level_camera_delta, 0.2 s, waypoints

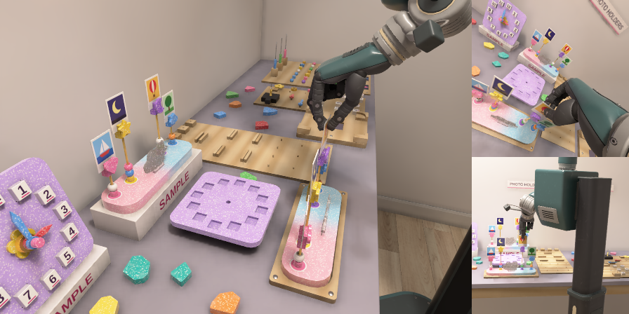R 158 230 497, -8 100 2, -93 -9 36, 0, tips 14 40 124, 23 53 125, 6 51 125, -10 43 56, -22 41 51. Base. Camera 1255, 0 52 86, 100 -1 0

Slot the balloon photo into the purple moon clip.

R500504501500500500501t499508498i499497499m500495498r500500500l500500500
